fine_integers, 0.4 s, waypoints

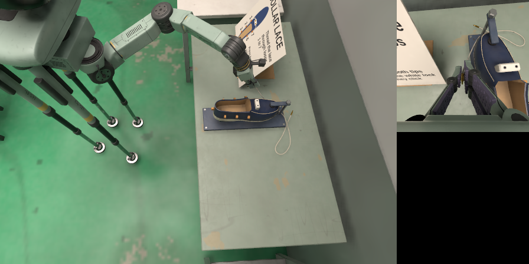R 912 78 155, 50 7 -87, 14 -99 0, 5. Base. Camera 770 -527 1024, -6 35 -93, 98 18 0
91224,7823,15497,-29930,-2025,-8022,505,0,0,0

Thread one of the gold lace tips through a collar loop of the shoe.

91305,7826,15376,-29942,-2021,-7991,27,-2836,1801,-231
